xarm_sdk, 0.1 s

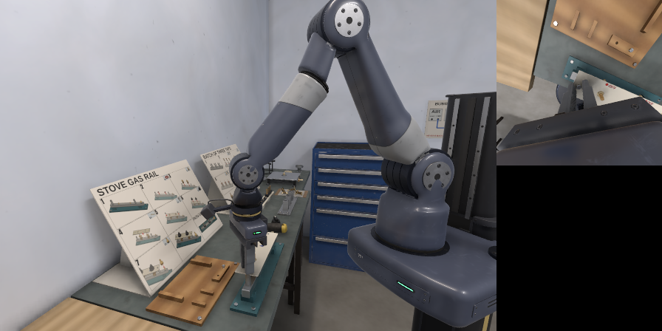R 448 -98 96, 1 0 -100, 1 -100 0, 15. Base. Camera 631 390 438, -36 -91 -20, -93 37 -2
arm.set_servo_cartesian([447.8, -97.8, 96.1, 179.9, -0.3, 0.7])
arm.set_gripper_position(114)
base.move(0.0, 0.0, 0.0)

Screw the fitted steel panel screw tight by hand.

arm.set_servo_cartesian([447.3, -98.1, 95.6, 179.9, -0.3, 25.8])
base.move(0.0, -0.2, 0.0)
